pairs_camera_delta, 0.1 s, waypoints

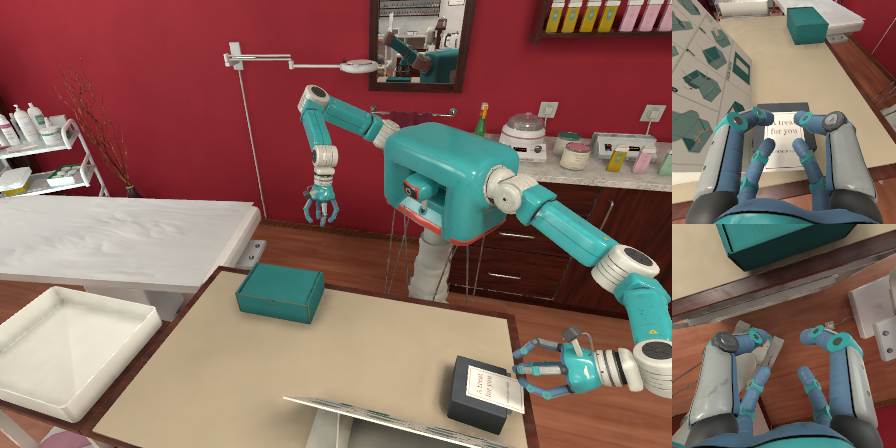R -52 -16 1171, -8 92 38, -24 -38 89, 51, tips 0 -32 123, 32 0 123, 0 32 123, -33 0 123. L 373 288 693, -77 25 59, -6 -95 31, 34, tips 0 24 123, 24 0 123, 0 -23 123, -23 0 123. Base. Camera 817, -4 -83 -56

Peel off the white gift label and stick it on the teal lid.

R: position x=-1 y=+0 z=+0 grip=+1 thumb thumb_x=+0 thumb_y=+0 thumb_z=+0 index index_x=+0 index_y=+0 index_z=+0 middle middle_x=+0 middle_y=+0 middle_z=+0 ring ring_x=+0 ring_y=+0 ring_z=+0 | L: position x=-1 y=+0 z=+0 rotation rx=-0.2 ry=+0.2 rz=-0.3 grip=+1 thumb thumb_x=+0 thumb_y=+0 thumb_z=+0 index index_x=+0 index_y=+0 index_z=+0 middle middle_x=+0 middle_y=+0 middle_z=+0 ring ring_x=+0 ring_y=+0 ring_z=+0 | base forward=+6 left=-1 turn_left=+2.4
